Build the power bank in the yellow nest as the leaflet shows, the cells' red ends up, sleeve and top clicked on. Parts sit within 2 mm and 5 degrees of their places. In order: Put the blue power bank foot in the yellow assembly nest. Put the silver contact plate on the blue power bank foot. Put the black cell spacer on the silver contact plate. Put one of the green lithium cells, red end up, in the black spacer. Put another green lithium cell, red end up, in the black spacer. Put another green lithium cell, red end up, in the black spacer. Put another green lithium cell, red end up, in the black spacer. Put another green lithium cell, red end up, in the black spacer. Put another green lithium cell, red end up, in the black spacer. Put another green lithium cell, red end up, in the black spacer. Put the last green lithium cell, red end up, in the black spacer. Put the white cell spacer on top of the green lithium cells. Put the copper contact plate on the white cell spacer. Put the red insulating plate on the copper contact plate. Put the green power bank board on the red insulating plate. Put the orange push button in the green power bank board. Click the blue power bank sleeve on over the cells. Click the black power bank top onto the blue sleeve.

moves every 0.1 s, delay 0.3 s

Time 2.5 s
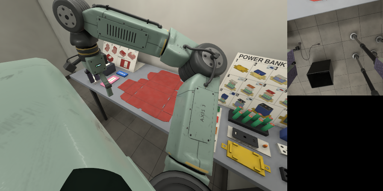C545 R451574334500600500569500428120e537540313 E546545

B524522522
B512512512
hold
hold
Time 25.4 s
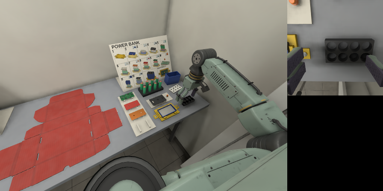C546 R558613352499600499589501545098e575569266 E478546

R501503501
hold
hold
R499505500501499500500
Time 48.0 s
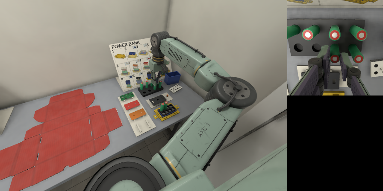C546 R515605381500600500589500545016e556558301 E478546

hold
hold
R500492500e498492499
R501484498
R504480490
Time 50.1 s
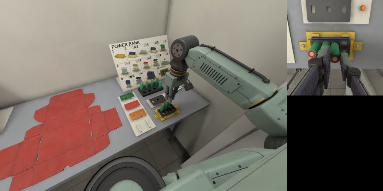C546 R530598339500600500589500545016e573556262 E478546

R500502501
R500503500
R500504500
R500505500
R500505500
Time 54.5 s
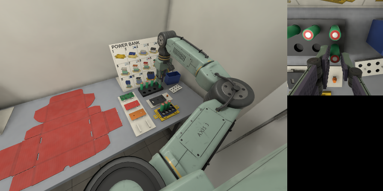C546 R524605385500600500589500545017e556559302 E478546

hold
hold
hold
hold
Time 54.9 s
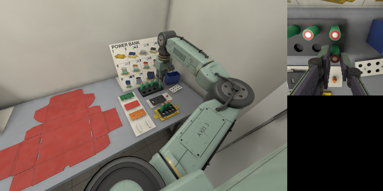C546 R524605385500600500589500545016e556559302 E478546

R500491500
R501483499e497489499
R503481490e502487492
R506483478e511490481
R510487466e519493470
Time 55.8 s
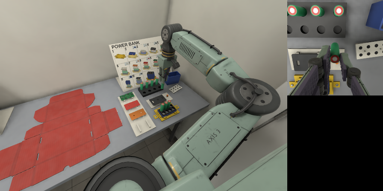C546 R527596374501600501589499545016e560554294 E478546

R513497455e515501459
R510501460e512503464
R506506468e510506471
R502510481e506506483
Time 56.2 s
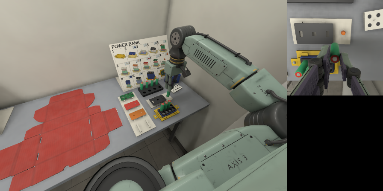C546 R533594354501600501589499545016e569553276 E478546

R501510491
R500506497
hold
hold
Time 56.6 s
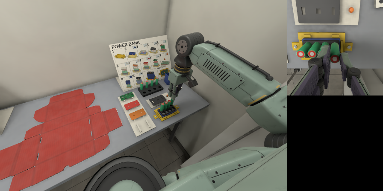C546 R535597343500600501589499545016e573555263 E478546

hold
R500501500
R500503500500501500500
R501504500
R501504500
R500505500
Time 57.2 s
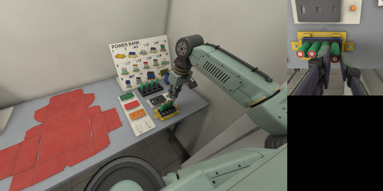C546 R535598342500600500589500545016e573556262 E478546

R499505500
R500504500
hold
hold
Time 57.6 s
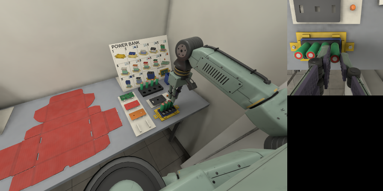C546 R535600342500600500590500544016e573557262 E478546

hold
R500499500500500500510
R500499500500500500507
hold
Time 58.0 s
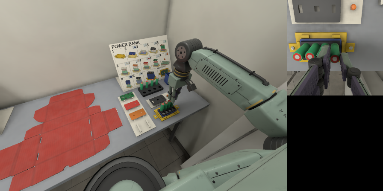C546 R535601342500600500590500544016e574557262 E478546

hold
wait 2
R495492504500500500503
R489485509
R479487519e491489525
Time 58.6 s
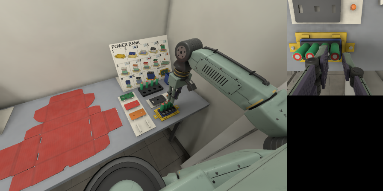C546 R535601342500600500590500544023e574557262 E478546

R470494528e486489536
R464499533e483492542
R462500534e481495543
R461501535e478495543
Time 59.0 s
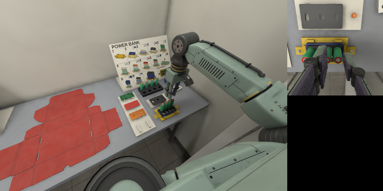C546 R530597346500600500590500544026e571555268 E478546

R462502534501499500500e476496540
R462501534e473497539
R462501534e471499538
R466503530e473501533
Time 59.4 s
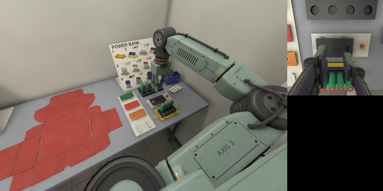C546 R514596361500600500590500544026e563552287 E478546

R472506525e477503527
R482508516e486505517
R490510510e492505510
R496507504e497502504
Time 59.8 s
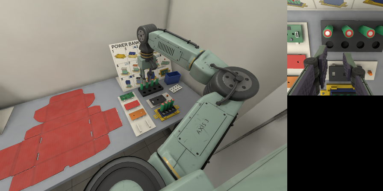C546 R498597375500600500589500545026e551551304 E478546

R499503501
hold
hold
R500506500
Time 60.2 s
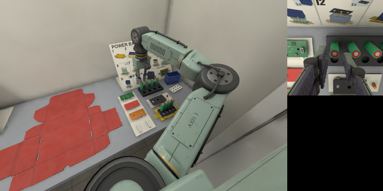C546 R493600380500600500589500545026e546552309 E478546

R500511500
R500511500
R500507500
R500503500
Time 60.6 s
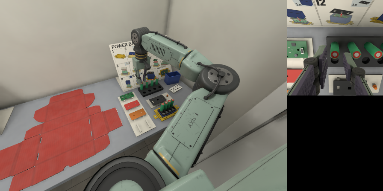C546 R493601380500600501589500545026e547553309 E478546

hold
R500500500499500500486
hold
hold
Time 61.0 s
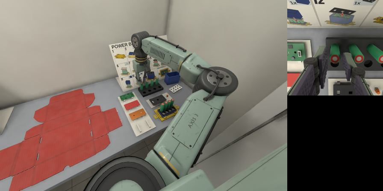C546 R493605380500600501589500545026e547555309 E478546

hold
hold
hold
R500500500501500500494
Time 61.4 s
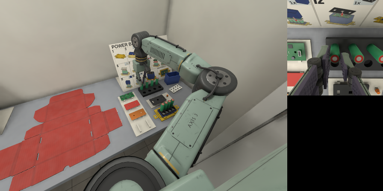C546 R493605380500600500589500545017e547555309 E478546

hold
hold
hold
hold
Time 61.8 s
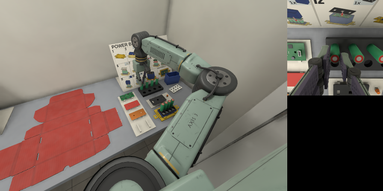C546 R493605380500600500589500545016e547555309 E478546

R500490500
R502481498
R508478487e506488489
R516481474e517488477
R522483464e524490468
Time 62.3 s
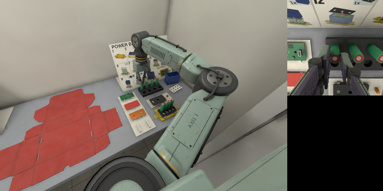C546 R493604380500600500589500545016e547554309 E478546

R526484458e527492462
R527484455e526494460
R528484454e525495457
R527485456e521497458
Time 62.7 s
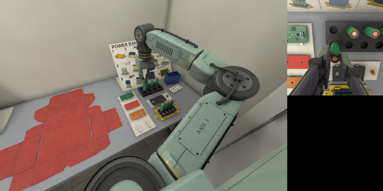C546 R499595371500600501589499545016e553549300 E478546

R527486456e519498456
R527487455e518502455
R526489456e516504455
R523500461e514509459
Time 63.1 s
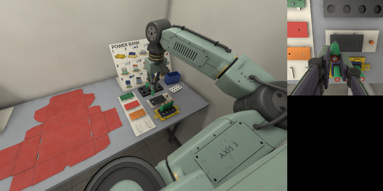C546 R510588351500600502589499545016e564547281 E478546

R518512471e511513468
R510525485e509516481
R503531497e506515495
R499527502
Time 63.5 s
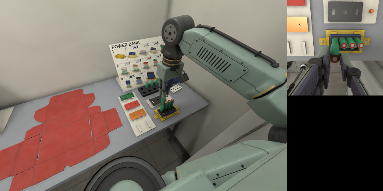C546 R521585333500600502589499545016e571549262 E478546

R499518502
R499509501
hold
hold
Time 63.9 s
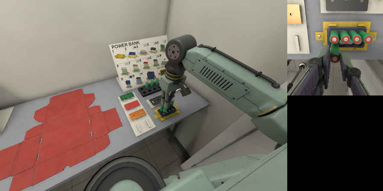C546 R523596329500600500589500545016e574556257 E478546

hold
R500501500500501500500
R500502500
R500503500
R500503500
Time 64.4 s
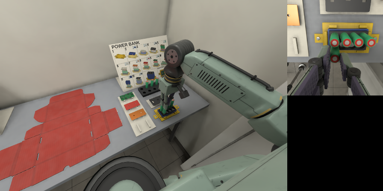C546 R523598330500600501589500545016e574557258 E478546

R500505500
R500506500
hold
hold
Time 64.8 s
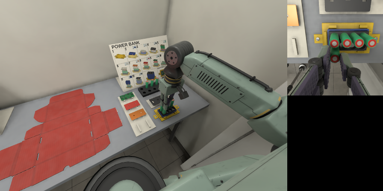C546 R523600330500600500590500544016e574557258 E478546

hold
R500500500500500500510
R500500500500500500507
hold
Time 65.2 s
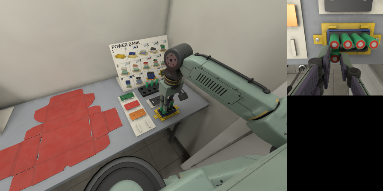C546 R523601330500600501590500544016e575558258 E478546

hold
hold
hold
R497491506
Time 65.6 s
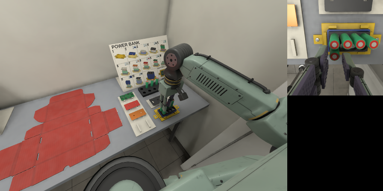C546 R523601330500600501590500544023e575558258 E478546

R494484514
R489487527500500500503e490487529
R484494540e486488540
R482499547e483492546
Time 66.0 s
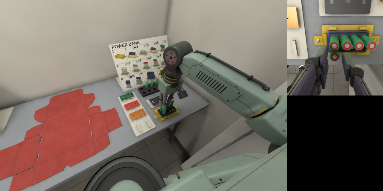C546 R522599332500600501590500544023e574558259 E478546

R480501550e481495548
R480501549e479497546
R481501549501499500500e476498544
R480502550e473500543
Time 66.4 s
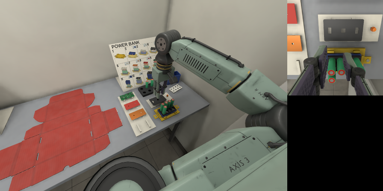C546 R517596346500600500590500544026e569553275 E478546

R480502550e471501541
R482503544501500500500e472502536
R486505537e476503529
R491509525
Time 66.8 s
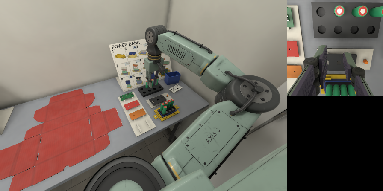C546 R507596370500600499589500545026e559552295 E478546

R495511515
R498507507
R499503502
hold
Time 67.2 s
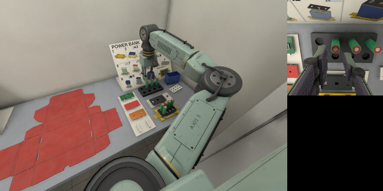C546 R502599384500600499589500545026e548553308 E478546

hold
R501506500
R501511500
R501511500
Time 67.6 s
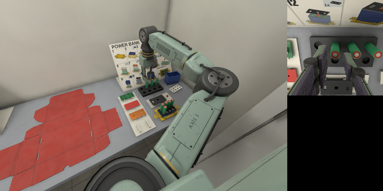C546 R502601385500600500589500545026e548555309 E478546

R500507500
hold
hold
R500500500500500500486
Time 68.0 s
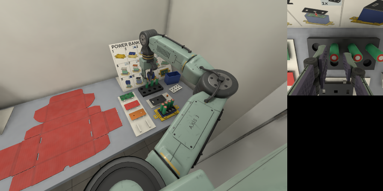C546 R502604385500600500589500545026e549557309 E478546

hold
hold
hold
hold
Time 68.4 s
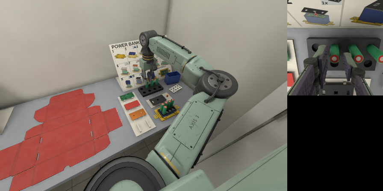C546 R502605385500600500589500545025e549557309 E478546

hold
R500500500500500500494
hold
hold
hold
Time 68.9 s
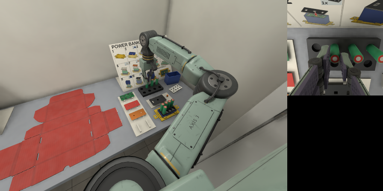C546 R502605385500600500589500545016e549557309 E478546

hold
R500491500
R501481497
R507478486e506486488
R514480474e516486477
